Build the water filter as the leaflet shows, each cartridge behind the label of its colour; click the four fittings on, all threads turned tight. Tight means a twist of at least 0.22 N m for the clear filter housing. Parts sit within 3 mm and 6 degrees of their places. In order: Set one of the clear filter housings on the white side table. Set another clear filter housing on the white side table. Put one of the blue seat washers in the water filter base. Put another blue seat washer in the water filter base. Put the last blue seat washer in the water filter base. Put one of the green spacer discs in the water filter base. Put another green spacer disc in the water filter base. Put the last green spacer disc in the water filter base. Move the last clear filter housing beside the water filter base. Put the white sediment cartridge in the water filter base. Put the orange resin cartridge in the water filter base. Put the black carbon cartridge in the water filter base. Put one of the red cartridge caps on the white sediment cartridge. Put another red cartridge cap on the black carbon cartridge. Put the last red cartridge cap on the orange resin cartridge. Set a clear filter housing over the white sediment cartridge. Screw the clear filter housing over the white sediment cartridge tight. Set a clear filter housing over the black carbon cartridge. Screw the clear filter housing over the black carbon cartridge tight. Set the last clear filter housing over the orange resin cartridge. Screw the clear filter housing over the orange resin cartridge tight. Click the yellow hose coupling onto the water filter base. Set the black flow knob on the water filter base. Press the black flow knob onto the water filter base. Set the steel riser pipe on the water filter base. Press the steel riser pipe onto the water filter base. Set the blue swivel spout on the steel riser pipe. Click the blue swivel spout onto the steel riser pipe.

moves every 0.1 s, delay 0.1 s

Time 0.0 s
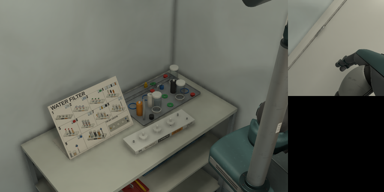C537 R648798526527588539557453567096t515488623i523605624m506606625e659702534

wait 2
Ri501500500
Ri502500500m501500500
Rm502500500
Rm502500500
hold
Ri501500500
hold
Rt500501500i501499500m500499500
R497497506499498500500t500511501i500485501m500488500
R493492516498494501500t500512501
R487486527497490502500t500510501m500488500
R481480536496486502500t500506500m500495500
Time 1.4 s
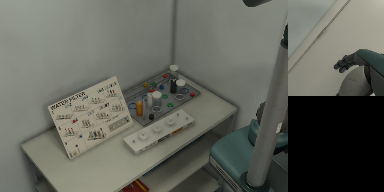C537 R646797529524589539555454570083t515497624i524593626m506597625e657698537

R476476540495485502500t500502500m501500500
R474476539495485502500t500510501i500495501m500497500
R480482528496490502500t500502500i500499500m500499500
R491492512t500509500i500496500m500495500
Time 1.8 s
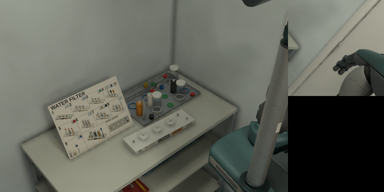C537 R637788545514592536540461583073t515503625i524590626m507593625e641676545

R498498503500499500500t500497500i500502500m500499500
R500500500t500497500i500502500
hold
hold
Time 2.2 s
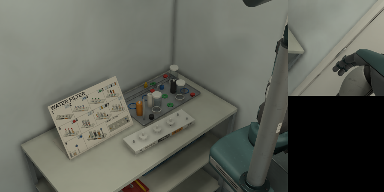C537 R635785548512593536537463585069t515505625i524589626m506590625e638671545

R499499502
R496494511498497501500
R491488522495494501500
R485482532493492501500
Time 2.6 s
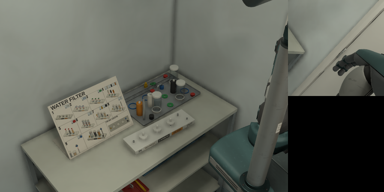C537 R634785550511593535536464586071t515504625i524590626m506590625e637668545

R480477540492490502500
R475473541491489502500
R470471538490488501500
R464470529491488501500
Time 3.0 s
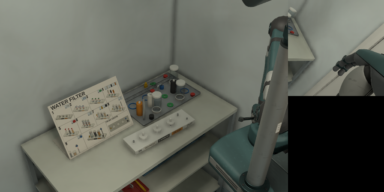C537 R626776565505597525524474594071t515504625i524590626m506590625e624645539

R459469521492488501500
R454470511493487500500
R451472502494486500500
R451474494495487500500
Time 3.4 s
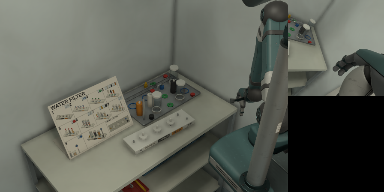C537 R610763574501599514506486599071t515504625i524590626m506590625e611627527

R451474489495487500500
R450475487496487500500
R450475487496487500500
R450476487496487500500
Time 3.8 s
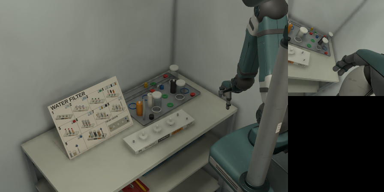C537 R590752571500600507486493599071t515504625i524590626m506590625e601617514

R452477487496487500500
R459481489497489500500
R468485492497492500500
R481492495498495500500
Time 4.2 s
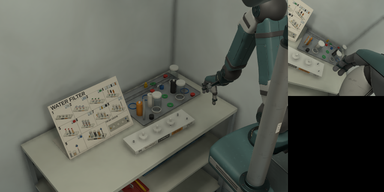C537 R571742566500600502468498595071t515504625i524590626m506590625e596611502

hold
hold
hold
R488501495500497500500
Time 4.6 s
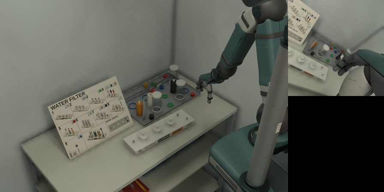C537 R566740564500600500464500593071t515504625i524590626m506590625e595610499

R475501488500493500500
R463502481500489500500
R456502475500487500500
R454502471500485500500
